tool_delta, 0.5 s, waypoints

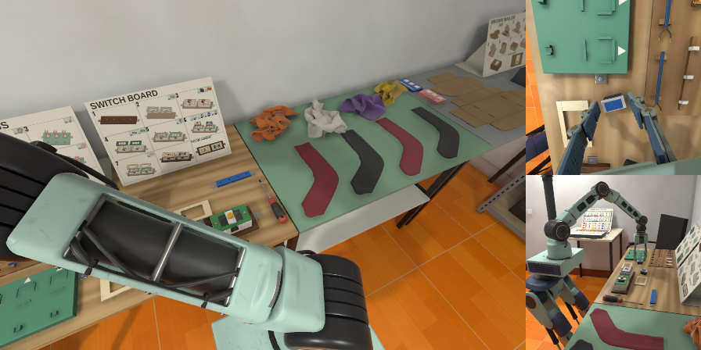R -475 643 259, 0 100 0, -64 0 77, 56. Base. Camera 687, 0 76 65, 100 0 0

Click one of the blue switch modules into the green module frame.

R499500500500500500460
